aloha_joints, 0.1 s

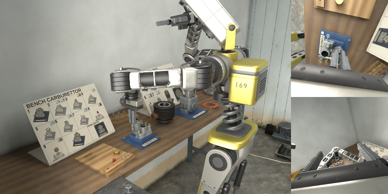R joints 82 10 -30 127 -112 72 44, 294 82 1421, 27 96 -7, 95 -27 -15, 110. L joints 88 45 -105 104 -95 75 147, 430 188 938, 0 0 -100, 100 -5 0, 8. Torso joints 481. Base. Camera -371 1106 1482, 58 -75 -33, -79 -61 -2
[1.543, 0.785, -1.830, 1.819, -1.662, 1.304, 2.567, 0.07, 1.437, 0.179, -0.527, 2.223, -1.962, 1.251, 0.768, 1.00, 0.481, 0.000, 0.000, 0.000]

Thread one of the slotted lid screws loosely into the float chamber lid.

[1.539, 0.785, -1.831, 1.817, -1.666, 1.300, 2.567, 0.00, 1.437, 0.179, -0.527, 2.223, -1.962, 1.251, 0.768, 1.00, 0.481, 0.000, 0.000, 0.000]
